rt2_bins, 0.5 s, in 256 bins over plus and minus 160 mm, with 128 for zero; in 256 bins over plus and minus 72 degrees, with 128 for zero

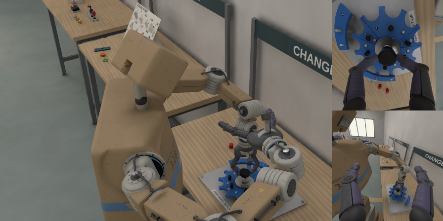R 321 -87 638, -29 95 -7, 96 29 2, 126, tips 0 -74 146, 0 74 147. L 380 267 121, 0 0 -100, -99 -10 0, 37, tips 0 26 146, 0 -27 146. Base. Camera 144 -1128 1365, -4 84 -55, 100 0 -7

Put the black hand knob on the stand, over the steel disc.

0 128 128 128 128 128 128 0 128 128 128 128 128 128 128 128 119 128 128 128 210 128 128 128 128 128 128 128 128 128
